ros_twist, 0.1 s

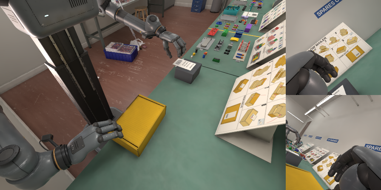R 434 -172 937, 20 71 -67, 35 59 73, 25, tips 17 26 124, 25 67 124, 6 68 125, -14 68 121. L 385 357 942, 48 -7 -88, -87 11 -48, 48, tips 17 -14 124, 26 -79 125, 6 -79 124, -15 -79 121. Base. Camera 664 -266 1347, -45 51 -73, 80 60 -6

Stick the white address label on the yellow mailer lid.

right_twist: {linear: {x: 0.000, y: 0.000, z: 0.000}, angular: {x: 0.00, y: 0.00, z: 0.00}}
right_gripper: {position: 0.025}
right_thumb: {thumb_x: 0.000, thumb_y: 0.000, thumb_z: 0.000}
right_index: {index_x: 0.000, index_y: 0.000, index_z: 0.000}
right_middle: {middle_x: 0.000, middle_y: 0.000, middle_z: 0.000}
right_ring: {ring_x: 0.000, ring_y: 0.000, ring_z: 0.000}
left_twist: {linear: {x: -0.120, y: 0.175, z: 0.042}, angular: {x: 0.01, y: 0.01, z: -0.11}}
left_gripper: {position: 0.048}
left_thumb: {thumb_x: 0.000, thumb_y: 0.000, thumb_z: 0.000}
left_index: {index_x: 0.000, index_y: 0.000, index_z: 0.000}
left_middle: {middle_x: 0.000, middle_y: 0.000, middle_z: 0.000}
left_ring: {ring_x: 0.000, ring_y: 0.000, ring_z: 0.000}
cmd_vel: {linear: {x: 0.000, y: 0.000}, angular: {z: 0.00}}
